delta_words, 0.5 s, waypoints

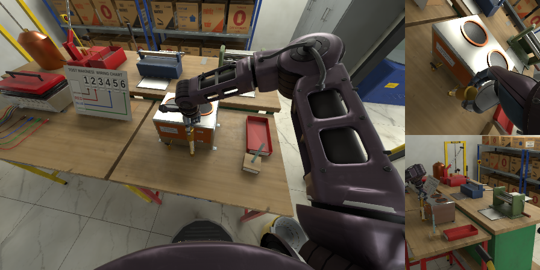R -53 424 356, 0 95 -31, 2 31 95, 29, tips 13 18 105, 20 59 105, 5 59 105, -8 36 47, -18 35 43. Base. Camera 652, 0 79 61, 100 0 0

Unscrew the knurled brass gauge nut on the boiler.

R left 1 ccw 70 close 15t500515496i499493499m500494498r499501499l500500500 B500500500
